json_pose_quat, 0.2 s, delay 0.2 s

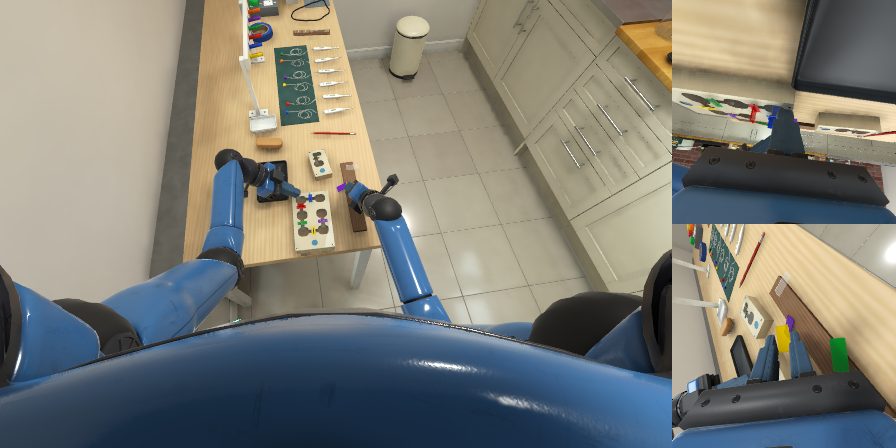R 567 -57 68, 70 31 -64, -27 -71 -65, 19. L 569 124 48, 1 -70 -72, 100 2 0, 0. Camera 90 -1 821, 43 -1 -90, -1 -100 0
{"right": {"position": [0.567, -0.057, 0.068], "rotation": [0.277, -0.867, 0.259, -0.323], "gripper": 0.019}, "left": {"position": [0.569, 0.124, 0.048], "rotation": [0.268, 0.649, 0.662, -0.262], "gripper": 0.000}}

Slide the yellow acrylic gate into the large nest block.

{"right": {"position": [0.506, -0.003, 0.088], "rotation": [0.330, -0.814, 0.475, -0.058], "gripper": 0.013}, "left": {"position": [0.569, 0.124, 0.047], "rotation": [0.266, 0.650, 0.661, -0.263]}}
